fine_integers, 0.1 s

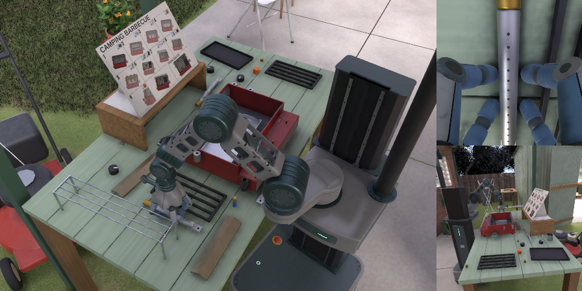R 362 -374 18, 1 0 -100, -83 56 0, 45, tips 0 -31 157, 32 0 157, 0 33 157, -31 0 157. Base. Camera 844 264 1167, -53 -45 -72, -65 76 -1
36179,-37360,1761,-14792,27667,-49,4479,0,-3124,15717,3219,0,15730,0,3255,15717,-3145,0,15719,0,0,0

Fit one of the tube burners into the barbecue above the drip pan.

36212,-37293,1696,-14788,27635,-28,3803,0,-2724,15717,2719,0,15730,0,2855,15717,-2745,0,15719,1,0,1
